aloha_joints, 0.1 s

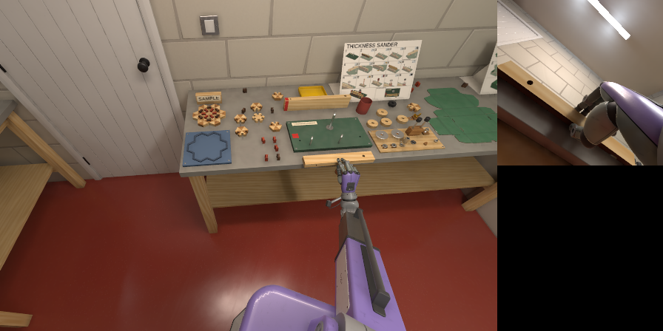R joints 8 50 227 154 -83 -155, 760 20 13, 91 42 0, 0 0 100, 18, tips 15 30 122, 23 63 123, 6 63 123, -8 30 73, -17 30 64. Torso joints 697. Base. Camera 26 196 829, 57 20 -80, 33 -94 0
[0.145, 0.871, 0.227, 2.686, -1.452, -2.704, 0.20, 0.015, 0.030, 0.122, 0.023, 0.063, 0.123, 0.006, 0.063, 0.123, -0.008, 0.030, 0.073, -0.017, 0.030, 0.064, 0.697, 0.000, 0.000, 0.000]

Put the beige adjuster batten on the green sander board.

[0.143, 0.894, 0.215, 2.686, -1.429, -2.695, 0.04, 0.018, 0.057, 0.109, 0.021, 0.047, 0.118, 0.005, 0.046, 0.115, -0.008, 0.029, 0.069, -0.016, 0.030, 0.060, 0.697, 0.000, 0.000, 0.000]
